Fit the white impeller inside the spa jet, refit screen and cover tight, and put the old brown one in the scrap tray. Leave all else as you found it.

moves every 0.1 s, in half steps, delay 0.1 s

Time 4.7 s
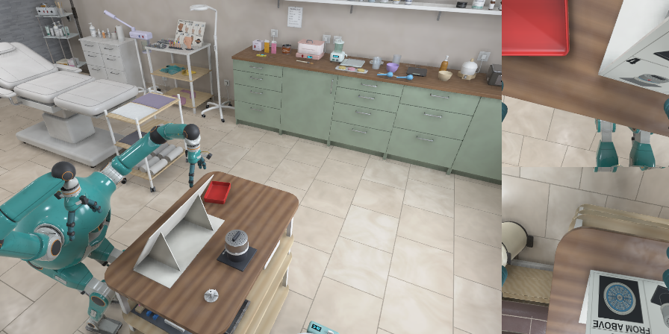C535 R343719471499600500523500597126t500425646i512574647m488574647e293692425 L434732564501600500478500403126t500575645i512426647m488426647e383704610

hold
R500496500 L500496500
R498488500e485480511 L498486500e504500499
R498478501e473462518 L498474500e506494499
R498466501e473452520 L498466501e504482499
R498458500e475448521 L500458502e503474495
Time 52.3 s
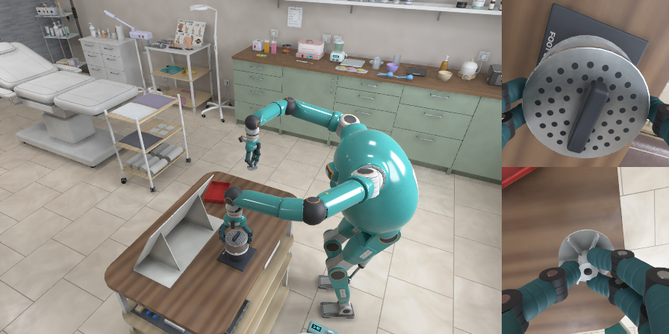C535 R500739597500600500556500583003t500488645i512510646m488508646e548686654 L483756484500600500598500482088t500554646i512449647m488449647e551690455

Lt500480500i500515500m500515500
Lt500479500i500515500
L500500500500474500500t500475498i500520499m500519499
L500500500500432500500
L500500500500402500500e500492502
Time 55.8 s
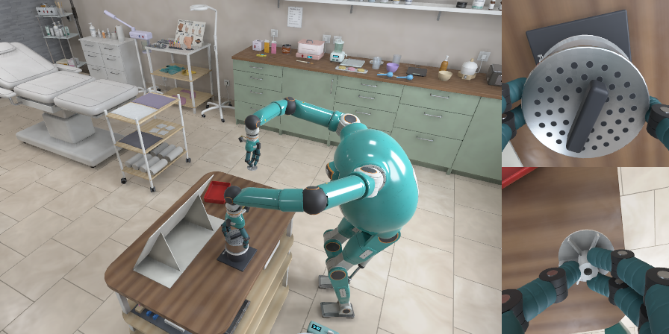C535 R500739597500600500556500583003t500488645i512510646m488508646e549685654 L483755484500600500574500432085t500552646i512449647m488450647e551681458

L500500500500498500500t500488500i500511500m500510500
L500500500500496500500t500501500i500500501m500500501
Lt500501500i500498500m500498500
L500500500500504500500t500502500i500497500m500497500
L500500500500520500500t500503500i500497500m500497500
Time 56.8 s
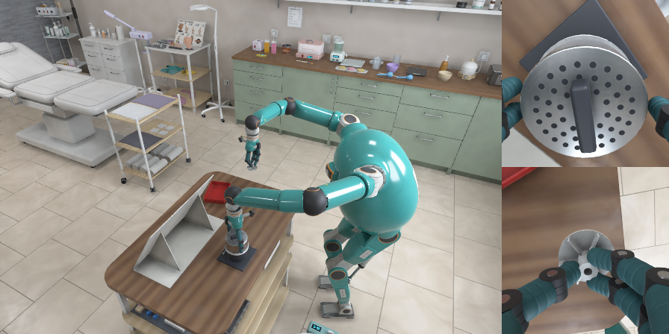C535 R500739597500600500556500583003t500488645i512510646m488508646e549685654 L483755484500600500535500406102t500561646i512441647m488442647e551682458

L500500500502602500500
L500500500500602500500e498502501
L500500500500602500500
L500500500500602500500
L500502500500602500500
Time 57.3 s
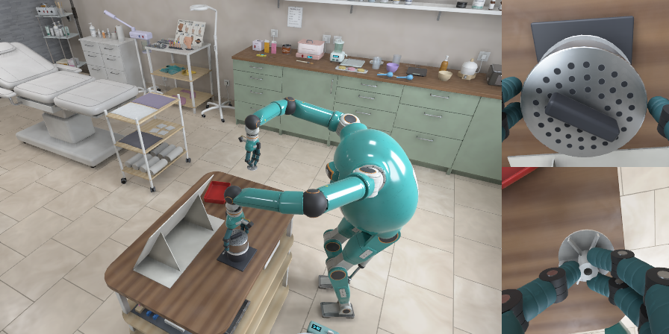C535 R500739597500600500556500583003t500488645i512510646m488508646e549685654 L483755484500600500435500424103t500561646i512441647m488441647e551683457

L500500502502602500500
L500500500502600500500
L500500498500600500500e498500501
L500500500500602500500
L500500502502602500500
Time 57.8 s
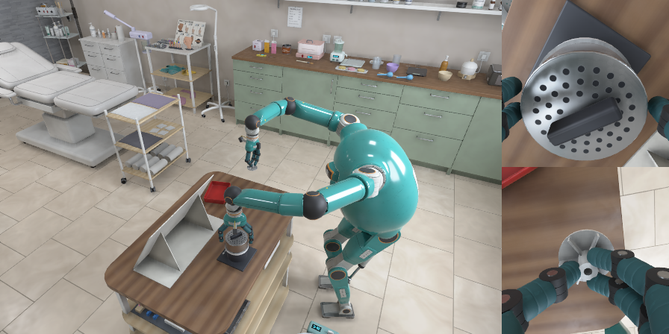C535 R500739597500600500556500583003t500488645i512510646m488508646e549685654 L483755484500600500400500509103t500561646i512441647m488441647e551685456

L500500500502602500500
L500500498500602502500
L500500500500602502500
L500500500502594500500e500498500
L500500500500558498500
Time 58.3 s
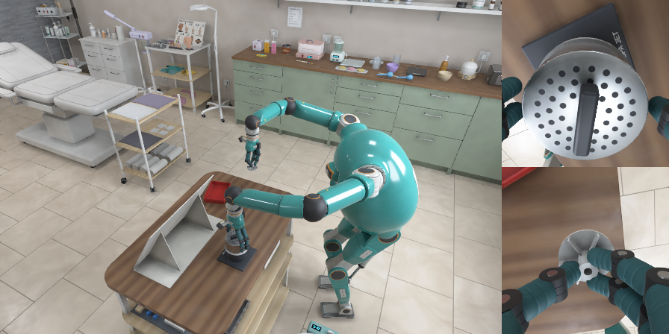C535 R500739597500600500556500583003t500488645i512510646m488508646e549685654 L483755485500600500451500587103t500561646i512441647m488441647e552687456

L500498500500520500500
L500500500
hold
Lt500494500i500503500m500502500
Lt500487500i500510500m500510500
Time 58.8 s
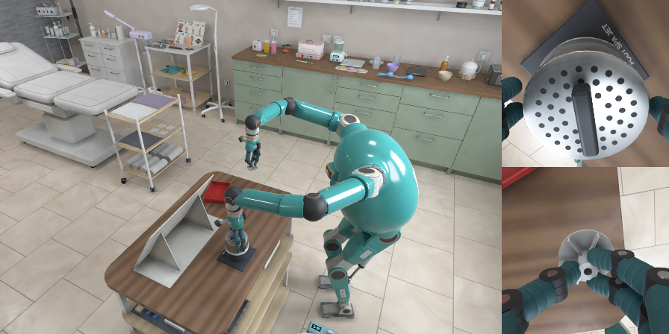C535 R500739597500600500556500583003t500488645i512510646m488508646e549685654 L483755484500600500467500594103t500561646i512441647m488441647e552687456

Li500510500
Rt500512495i500490496m500492497 Lt500492500i500510500m500510500
Lt500500501i500499500m500500499
Lt500491501i500506501m500507501
Lt500481500i500513500m500513500
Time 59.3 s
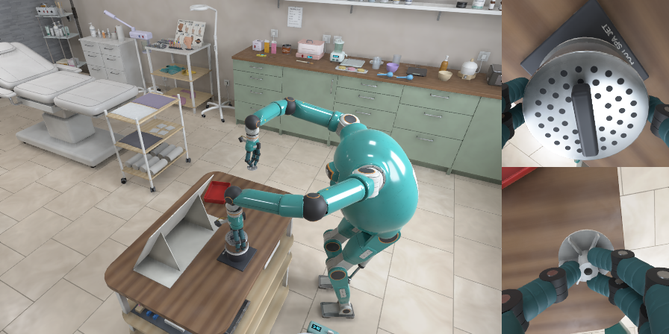C535 R500739597500600500556500583003t500488645i512510646m488508646e549685654 L483755485500600500466500594088t500554646i512448647m488448647e552687456

Lt500478499i500515500m500515500
L500500500500492500500t500476498i500518499m500519499
L500500500500456500500t500476498i500518499
L500500500498416500500m500519499
L500500500498396500500
L500500500498394500500
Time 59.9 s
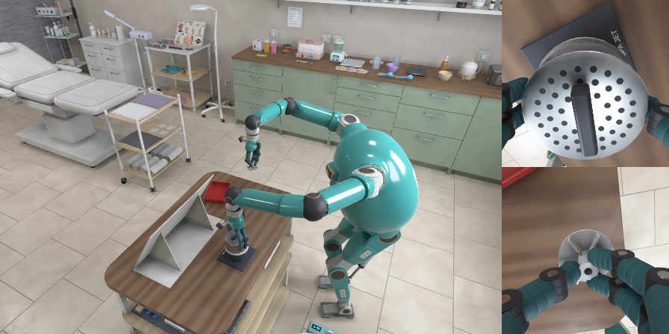C535 R500739597500600500556500583003t500488645i512510646m488508646e549685654 L483755485500600500438500578085t500552646i512450647m488449647e552686456

L500500500500394498500
L500500500500394498500e497492505
L500500500498394500500
L500500502499394498500
L498500501500392498500
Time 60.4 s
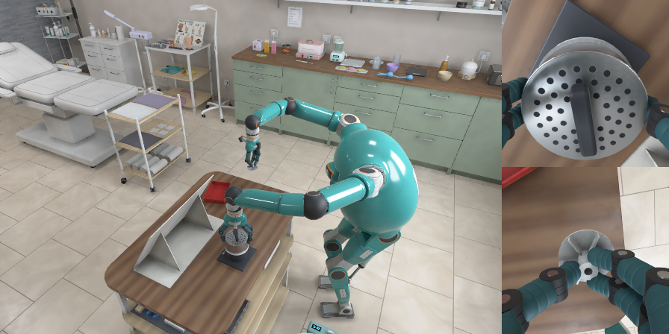C535 R500739597500600500556500583003t500488645i512510646m488508646e549685654 L483755484499600500401499489085t500552646i512449647m488448647e552685456

L498500501499392498500
L498498501499394498500e498488508
L498500501500394500500
L498500501500394500500
L496498499500394498500
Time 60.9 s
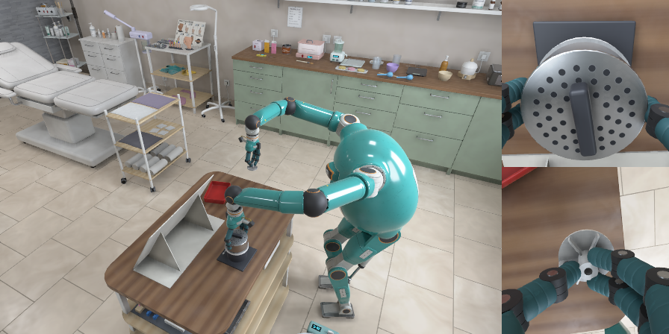C535 R500740597500600500556500583003t500488645i512510646m488508646e548685654 L484755484500600499457499410085t500551646i512449647m488448647e552683457

L496500499500394500500
L496500499500392500500
L496500499500392500500e499488506
L496500499500400500500
L496500499500440500500
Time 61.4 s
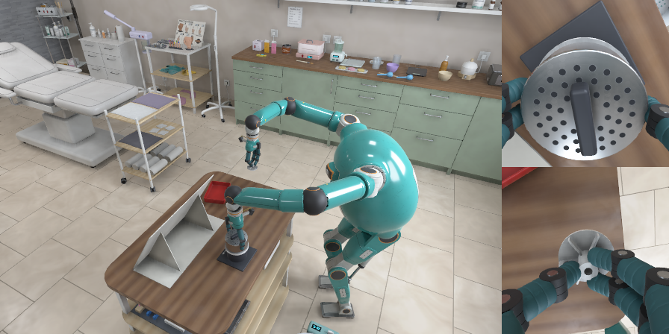C535 R501739597500600500556500583003t500488645i512510646m488508646e548685654 L484755485500600500554500416085t500551646i512449647m488448647e551681458

L497500497500480500500
hold
hold
L497500497500498502500t500488500i500509500m500510500
L497500497500496502500t500499500i500500501m500500501
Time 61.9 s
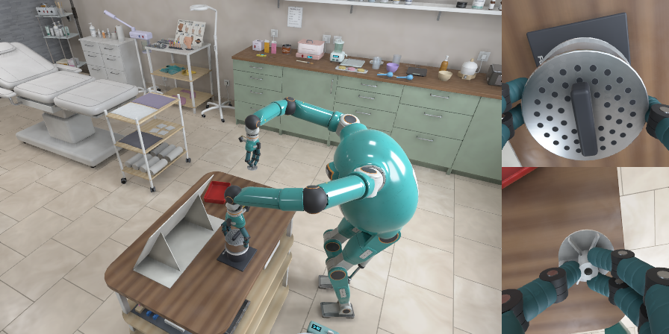C535 R500739597500600500556500583003t500488645i512510646m488508646e548686654 L484755485500600500575500433086t500552646i512449647m488449647e551680458

L497500497500498500500t500501500i500498500m500498500
L497500497500504500500t500502500i500497500m500497500
L497500497500520500500t500503500i500497500m500497500
L498500500500540500500t500508500i500493500m500493500
L500500502500566500500t500507500m500495500
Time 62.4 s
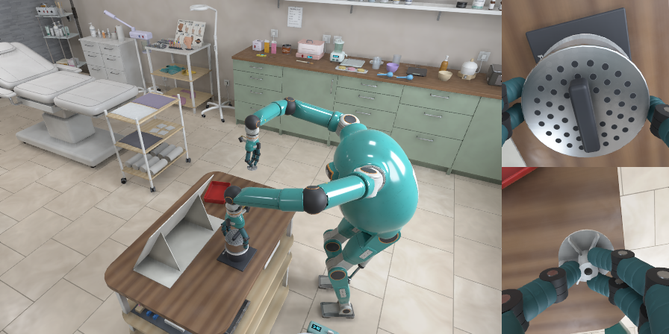C535 R500739597500600500556500583003t500488645i512510646m488508646e548686654 L483755484500600500569500427093t500556646i512445647m488445647e551680458

L502500500500588500500t500504500i500496500
L502500499500598500500
L500500500502598500500
L500500500502598500500e498504500
L500502500500600500500
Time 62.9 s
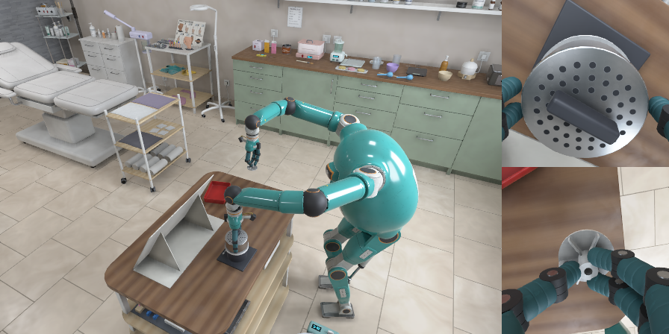C535 R500739597500600500556500583003t500488645i512510646m488508646e548686654 L483755485500600500500500400103t500561646i512440647m488441647e551683457

L500500502500600500500
L500502500500600500500
L498498500502600500500
L500500498500600500500e502500499
L500500500500598500500
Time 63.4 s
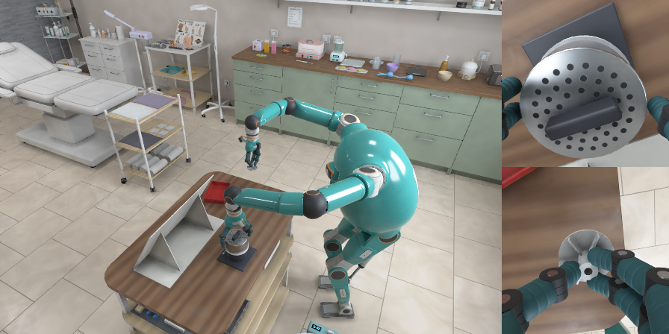C535 R500739597500600500556500583003t500488645i512510646m488508646e549685654 L483755485500600500419500442103t500561646i512440647m488441647e551684457

L500500502502598500500
L500502500502600500500
L500500500501600502500
L500500500500598500500
L500500500500598500500e500502500
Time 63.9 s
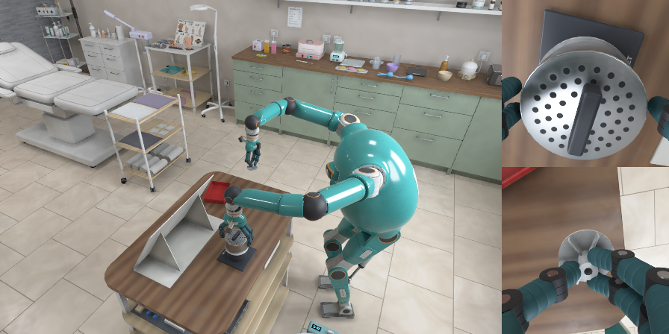C535 R500739597500600500556500583003t500488645i512510646m488508646e549685654 L483755485500600500405500532103t500561646i512440647m488441647e552686456

L500500500502600500500
L500498500502594500500
L500500498500558500500
hold
hold
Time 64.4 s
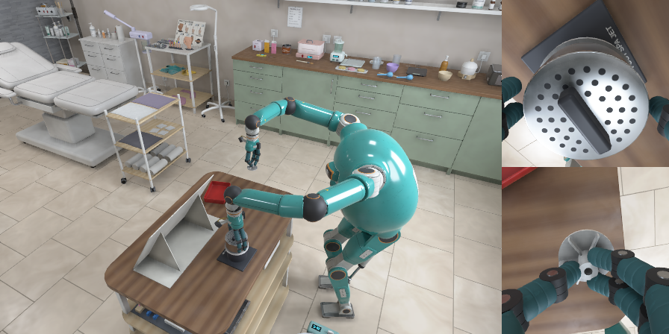C535 R500739597500600500556500583003t500488645i512510646m488508646e549685654 L483755484500600500459500591103t500561646i512440647m488441647e551687456

hold
Lt500491500i500507500m500507500
Lt500487500i500510500m500511500
Li500510500m500511500
Lt500499500i500498499m500499500
Lt500496501i500502500m500504500
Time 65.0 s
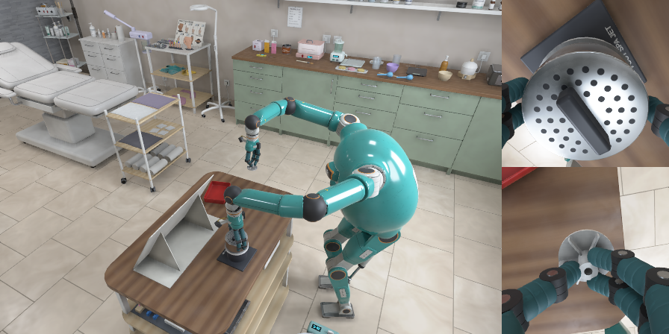C535 R500739597500600500556500583003t500488645i512510646m488508646e549685654 L483755485500600500459500591088t500553646i512448647m488448647e551687456

Lt500486501i500509501m500512501
Lt500479500i500516501m500517500
L500500500i500514500
L500500500500478500500t500476498i500517499m500520499
L500500500500436500500
L500500500500408500500e502492500
L500498500498400500500
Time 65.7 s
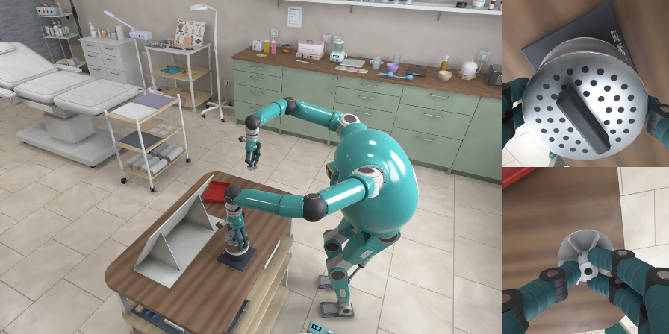C535 R500739597500600500556500583003t500488645i512510646m488508646e549685654 L483755484500600500439500580085t500552646i512450647m488449647e551687456

L500498500498398500500
L500498500500398500500
L500498500500398500500e500492502
L500498502498398500500
L500498502499398498500
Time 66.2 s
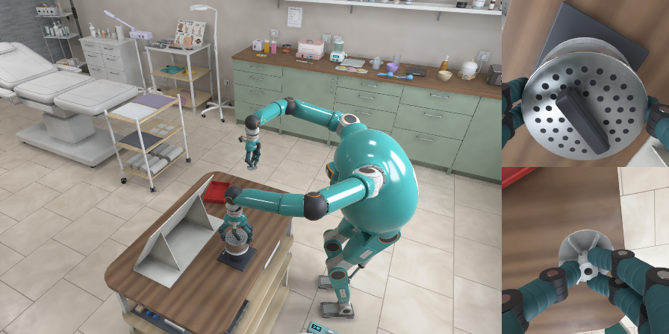C535 R500739597500600500556500583003t500488645i512510646m488508646e549685654 L483755484500600500400500496085t500551646i512449647m488448647e552685456

L498498501500398498500
L498498501500400500500e499488506
L498498501500400500500
L498498501500398500500
L496496501500398500500
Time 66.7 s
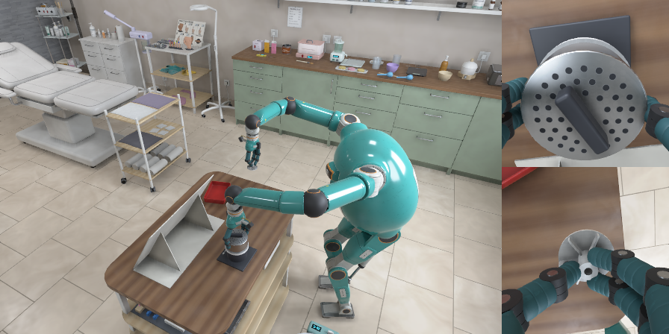C535 R500739597500600500556500583003t500488645i512510646m488508646e549685654 L484755484500600500446500416085t500551646i512449647m488448647e552683457

L496496501500398500500
L496496501500398500500
L496496501500398500500e496488507
L494496499500398500500
L494496499500420500500
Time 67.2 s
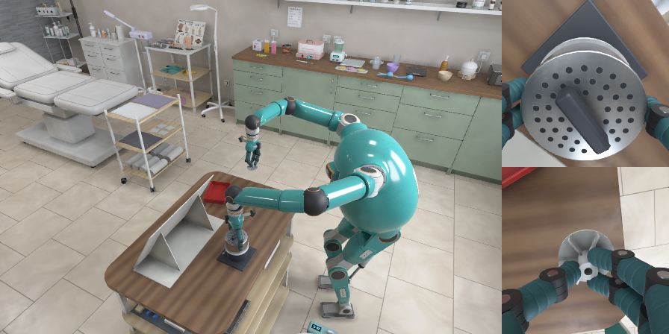C535 R500739597500600500556500583003t500488645i512510646m488508646e549685654 L484754485500600500539500408085t500551646i512449647m488448647e552681457

L496498499500462500500
L498500500
hold
hold
L498488500
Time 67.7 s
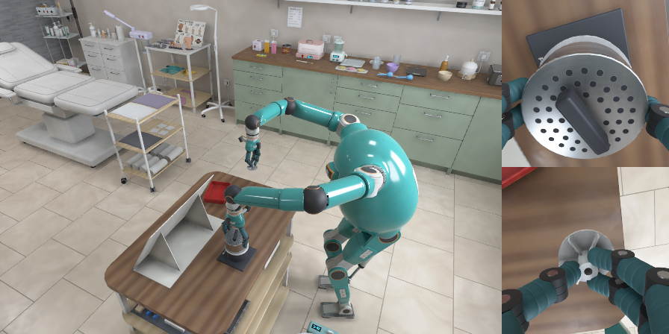C535 R500739597500600500556500583003t500488645i512510646m488508646e549685654 L483754485500600500569500428085t500552646i512449647m488448647e552680458

L498472500
L498458500
L503452505500504500500
L521452525500522500500
L542458549500542500500
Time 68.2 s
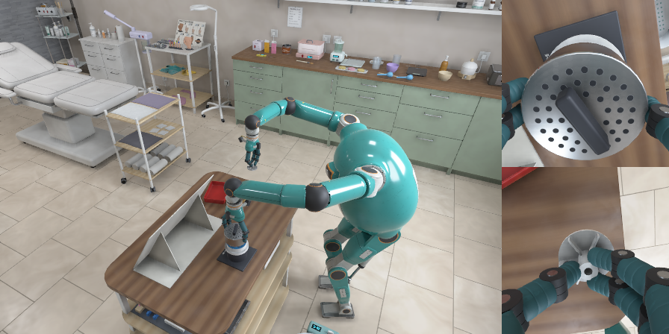C535 R500739597500600500556500583003t500488645i512510646m488508646e549685654 L484745486500600500567501426085t500552646i512449647m488448647e553678458

L557478565498552500500
L563498572500554500500
L563518572500554500500e504492499
Rt500511495m500491496 L560534569500554498500e496494507
L553550564500556498500e490510506
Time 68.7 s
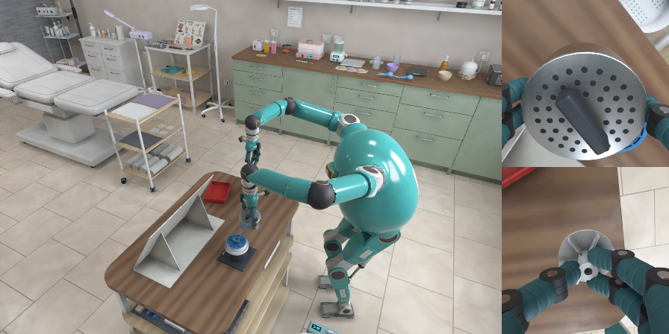C535 R500739597500600500556500583003t500488645i512510646m488508646e549685654 L500743504499600499523500403085t500552646i512449647m488448647e556673456

L547564554502554499500e484522509
L534576539502550499500e481526510
L523576526502546500500
L513568513500538500500
L505552505500530500500
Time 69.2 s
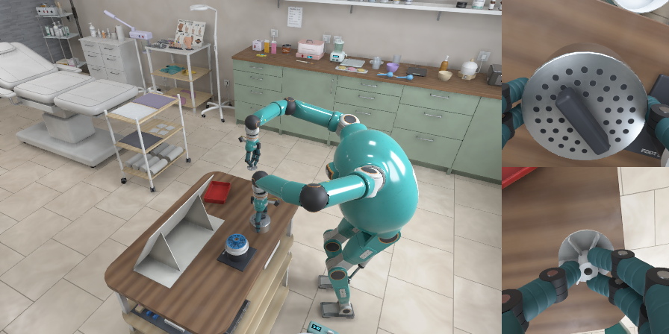C535 R500739597500600500556500583003t500488645i512510646m488508646e548686654 L509760515500600500479500402085t500552646i512449647m488448647e552679459

L501528502500516500500
hold
L500500500
L500500500502500500500
hold
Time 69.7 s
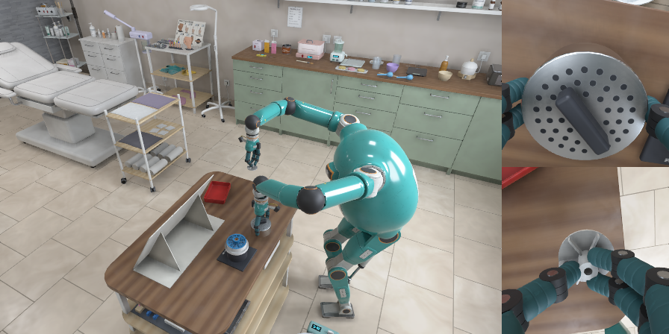C535 R500739597500600500556500583003t500488645i512510646m488508646e548685654 L510767516500600500466500406085t500552646i512449647m488448647e550682459

hold
L500514498
L501528496500500502500
L503526497
L502518499
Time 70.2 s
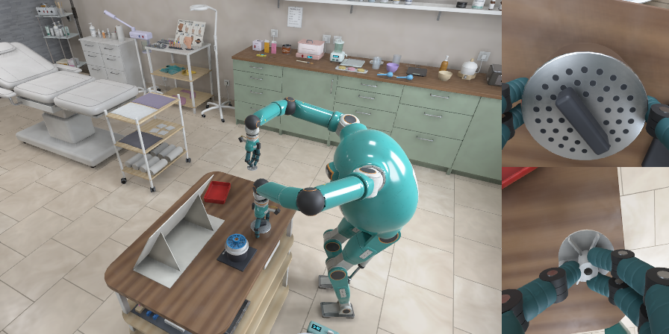C535 R500739597500600500556500583003t500488645i512510646m488508646e548686654 L510771516499600500465500406085t500552646i512449647m488448647e550683459

L500512500
L500508500
L500504500
hold
hold
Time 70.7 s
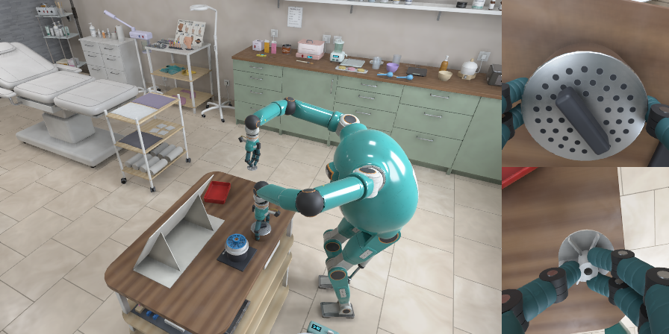C535 R500739597500600500556500583003t500488645i512510646m488508646e548686654 L510774516499600500465500406086t500552646i512449647m488448647e549685459

Lt500489500i500509500m500511500
L500498500t500501500i500500501m500500501
Lt500501500i500498500m500498500
L500496500t500502500i500497500m500497500
L500490500t500503500i500497500m500497500
L500480500t500509500i500492500m500492500
L500470500
L500460502
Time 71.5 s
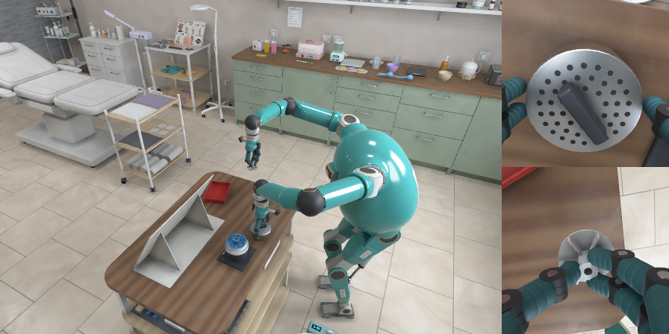C535 R500739597500600500556500583003t500488645i512510646m488508646e548686654 L510770516499600500465500406100t500559646i512443647m488442647e550684459

L500448500
L499438498e512472494
L485430484e515470495
L469428466e519476488
L455438446e515486489
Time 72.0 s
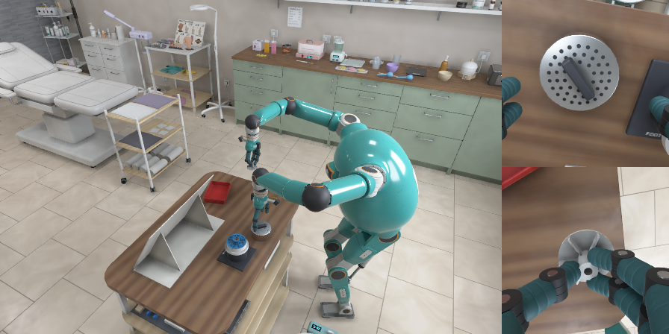C535 R500739597500600500556500583003t500488645i512510646m488508646e549685654 L508754513499600500465500406106t500563646i512439647m488438647e553677457

L443444435
L438454430
L437468428
L436478430
L439490435498500500500
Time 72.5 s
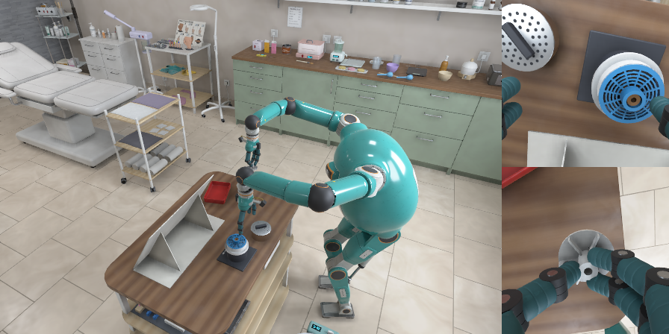C535 R500740597500600500556500583003t500488645i512510646m488508646e549685654 L494742497499600501465500406106t500563646i512439647m488438647e556675455

L455506448
L469516464
L486514482
L495506495
hold
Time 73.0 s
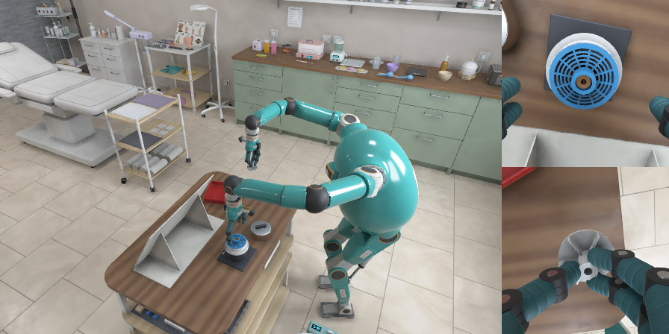C535 R500739597500600500556500583003t500488645i512510646m488508646e549685654 L483743484500600500465500406106t500563646i512439647m488438647e553679457

hold
L500504502t500494500i500502500m500503500
L500506502t500487500i500510500m500511500
L500508500
L500508500t500492500i500510500m500511500
L500510500t500496500i500510500m500511500
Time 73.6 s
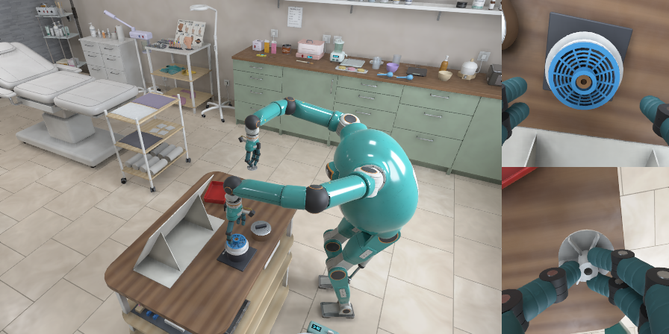C535 R500739597500600500556500583003t500488645i512510646m488508646e549685654 L483744484500600500465500406089t500553646i512447647m488447647e552679457

L500510500t500497500i500510500m500511500
L500510500t500495500i500511500m500511500
L500510500t500493500i500511500m500511500
L500510500t500492500i500511500m500512500
L500508500t500492500i500512500m500512500
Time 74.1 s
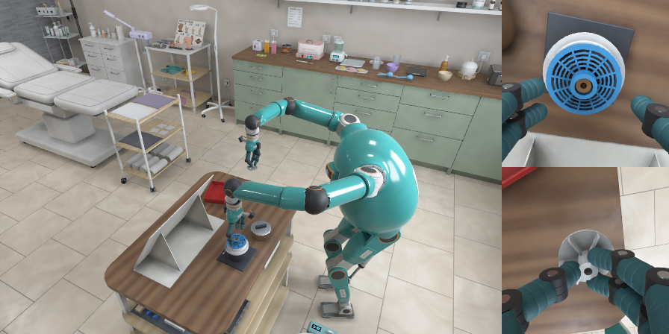C535 R500739597500600500556500583003t500488645i512510646m488508646e549685654 L483746484500600500465500406070t500547646i512460647m488460647e552680457

L500508500t500489499i500506499m500506499
L500508500t500488499i500506499m500505499
L500508500t500498499
L500508500t500494499i500509499m500508499
L500508500t500498500i500501500m500500501
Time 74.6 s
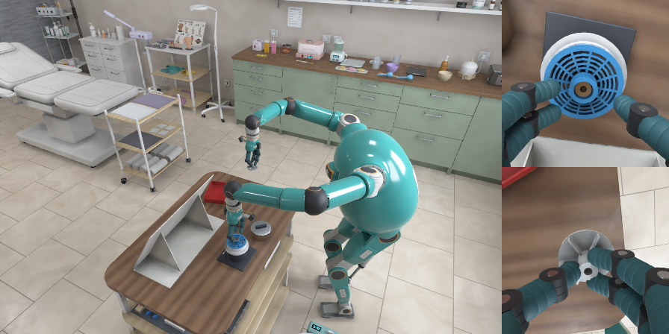C535 R500739597500600500556500583003t500488645i512510646m488508646e549685654 L483749484500600500465500406043t500532645i512472646m488473646e552681457

L500508500t500491499i500505499m500505499
L502516500t500499501i500497501m500497501
L502524500t500499501m500498500
L500522500e495504503
L500518500e497498503
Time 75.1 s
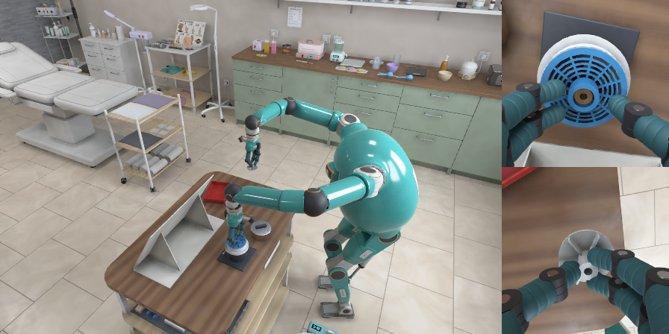C535 R500739597500600500556500583003t500488645i512510646m488508646e549685654 L483753484500600500466500406036t500528645i512475647m488475647e552683457

Le498502501
L500502500
hold
hold
Lt500496500i500505500m500504500
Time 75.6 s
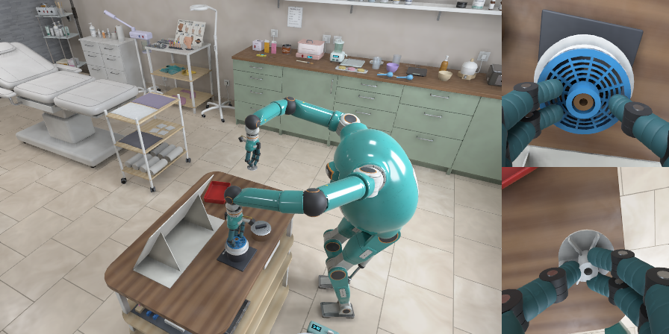C535 R500739597500600500556500583003t500488645i512510646m488508646e549685654 L483755484500600500465500406037t500528646i512474647m488474647e551683457

Lt500495500m500505500
Lt500495500i500506500
Lt500495500i500506500m500505500
Lt500495500i500505500m500505500
Lt500495500i500505500m500505500
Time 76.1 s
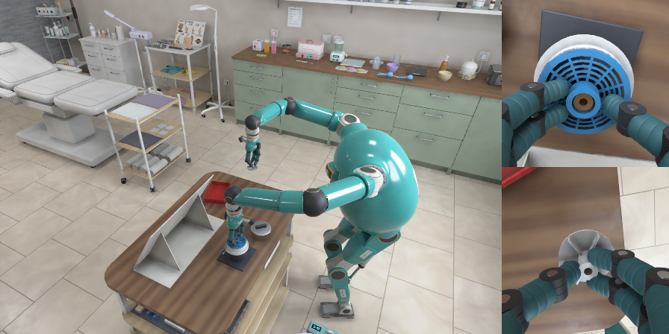C535 R500739597500600500556500583003t500488645i512510646m488508646e549685654 L483755484500600500465500406026t500523646i512479647m488479647e551683457

Lt500495500i500501500m500505500
Lt500500499m500505500
Lt500496499i500504499m500502499
Lt500492497i500508498m500505498
Lt500486495i500511496m500508496
Li500511496m500509496
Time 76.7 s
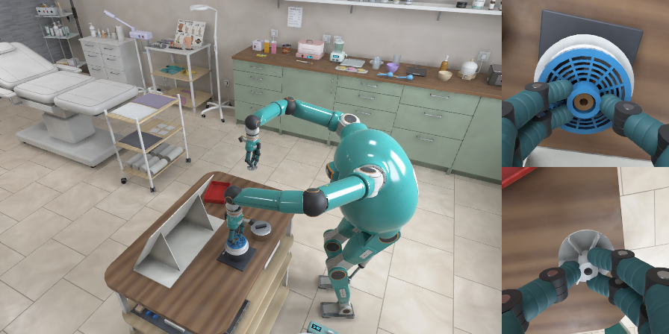C535 R500739597500600500556500583003t500488645i512510646m488508646e549685654 L483755484500600500465500406020t500520646i512482647m488483646e551683457

L500500500t500486495m500509497
L500490500
L500476500t500487495
L500464500
L501458506
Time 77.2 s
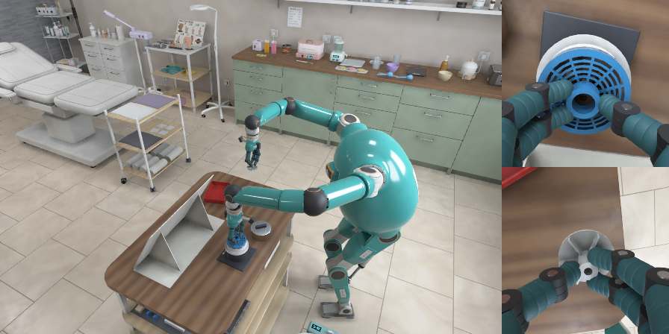C535 R500739597500600500556500583003t500488645i512510646m488508646e549685654 L483753484500600500465500406018t500519645i512482647m488484646e552682457

L507462532
L514468563
L519488585500502498500
L521508595e478490532
L522524598
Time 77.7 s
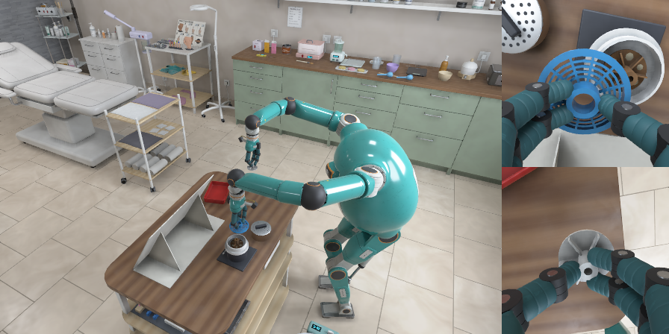C535 R500739597500600500556500583003t500488645i512510646m488508646e549685654 L486745499500600500465500406018t500519645i512482647m488484646e551678460

L523528596
L521534593
L522538591500502500500
L520542591
L520546589
